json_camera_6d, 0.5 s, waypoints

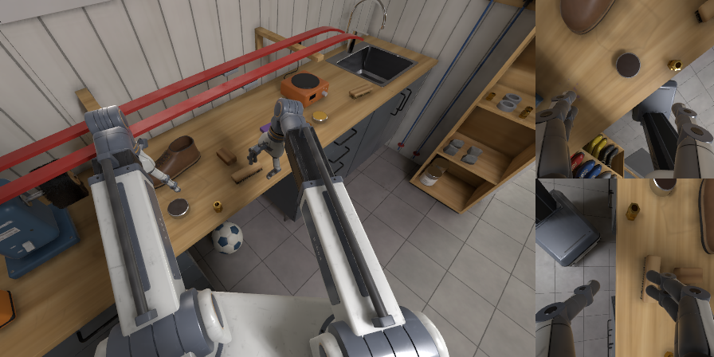R -25 -40 832, -34 62 71, -70 -67 25, 63, tips 0 -43 146, 12 37 147, -12 37 147. L -351 27 705, 0 61 79, 100 4 -3, 126, tips 0 75 145, 12 -74 147, -12 -74 147. Camera 791, 0 -61 -79
{"right": {"position": [-0.025, -0.040, 0.832], "rotation": [-0.632, 0.411, -0.658, -0.697, -0.672, 0.250], "gripper": 0.063, "thumb": [0.000, -0.043, 0.146], "index": [0.012, 0.037, 0.147], "middle": [-0.012, 0.037, 0.147]}, "left": {"position": [-0.351, 0.027, 0.705], "rotation": [0.053, -0.792, 0.608, 0.999, 0.042, -0.032], "gripper": 0.126, "thumb": [0.000, 0.075, 0.145], "index": [0.012, -0.074, 0.147], "middle": [-0.012, -0.074, 0.147]}}

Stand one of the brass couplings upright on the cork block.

{"right": {"position": [-0.105, 0.028, 0.841], "rotation": [-0.761, 0.046, -0.647, -0.414, -0.803, 0.430], "gripper": 0.044, "thumb": [0.000, -0.028, 0.144], "index": [0.012, 0.028, 0.146], "middle": [-0.012, 0.028, 0.146]}, "left": {"position": [-0.351, 0.027, 0.705], "rotation": [0.053, -0.793, 0.607, 0.999, 0.042, -0.032], "gripper": 0.126, "thumb": [0.000, 0.075, 0.145], "index": [0.012, -0.074, 0.147], "middle": [-0.012, -0.074, 0.147]}}
